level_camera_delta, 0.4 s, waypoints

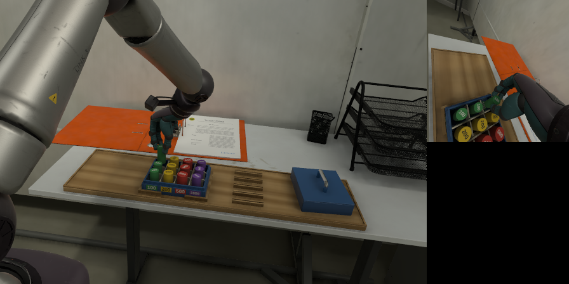R -104 440 844, -2 100 0, -63 -1 78, 15, tips 15 30 124, 24 60 126, 6 61 125, -11 43 56, -22 42 51. Base. Camera 538, 4 44 90, 100 -8 0

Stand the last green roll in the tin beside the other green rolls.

R500532500500500500485t502513496i498492497m500495498r500500500l501500500
